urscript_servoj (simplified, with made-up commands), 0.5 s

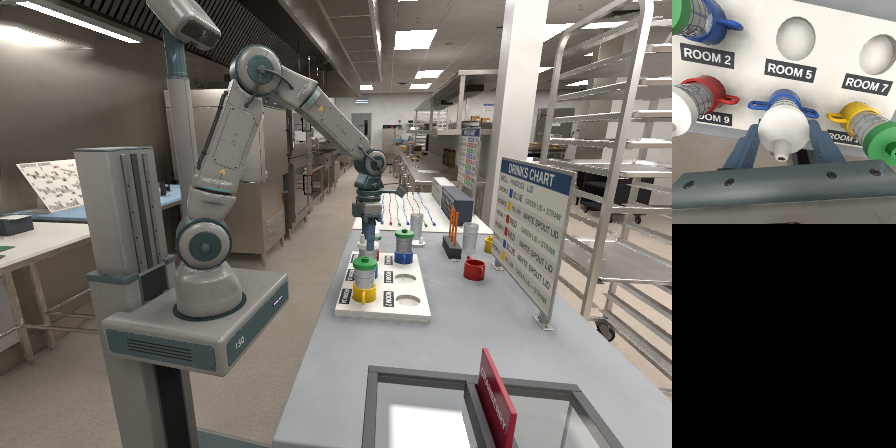R joints -38 16 2 115 0 49 19, 390 273 122, -1 0 -100, 36 -93 0, 57. Torso joints 500. Base. Camera 537 -639 422, -25 93 -26, 97 25 0
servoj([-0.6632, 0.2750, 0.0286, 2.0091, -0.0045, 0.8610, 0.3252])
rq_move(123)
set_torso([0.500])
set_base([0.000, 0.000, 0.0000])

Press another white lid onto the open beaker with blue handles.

servoj([-0.6623, 0.2955, 0.0290, 2.0212, -0.0056, 0.8296, 0.3257])
rq_move(154)
